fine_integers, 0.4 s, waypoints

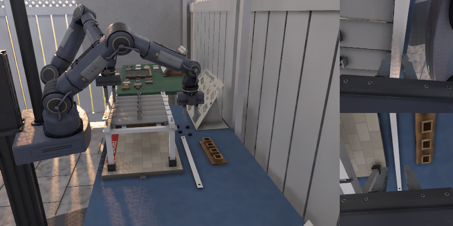R 578 -319 984, 1 0 -100, 95 -30 0, 34. L 284 -81 1047, 0 1 -100, -95 30 0, 22. Base. Camera 69 -1295 1428, 36 86 -35, 92 -40 -2
57832,-31856,98364,25306,18570,71,3377,28350,-8139,104651,-18586,25280,67,2151,0,0,0

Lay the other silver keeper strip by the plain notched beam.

57775,-31802,81746,25314,18574,24,3377,28375,-8160,104700,-18586,25280,73,0,-1,-13,0
